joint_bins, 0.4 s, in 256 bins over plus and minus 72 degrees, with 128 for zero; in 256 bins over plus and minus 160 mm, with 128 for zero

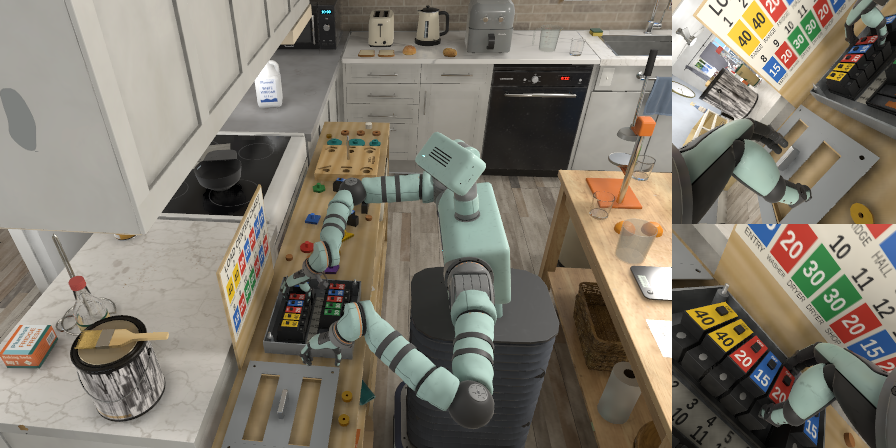R joints 95 24 -79 89 80 -100 121, 541 55 902, 1 -2 -100, 100 -3 1, 43, tips 12 11 104, 17 67 105, 4 67 105. L joints 5 87 18 130 98 -85 62, 421 359 989, 0 0 -100, -100 9 0, 55, tips 12 -5 104, 17 -73 105, 3 -73 105. Torso joints 206. Base. Camera 269 1187 2012, 10 -80 -58, -99 -9 -4

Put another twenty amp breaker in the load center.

132 130 130 131 134 124 130 157 128 120 128 128 134 128 128 133 128 168 112 91 122 146 130 74 133 128 125 128 128 130 128 128 129 128 129 128 128 128
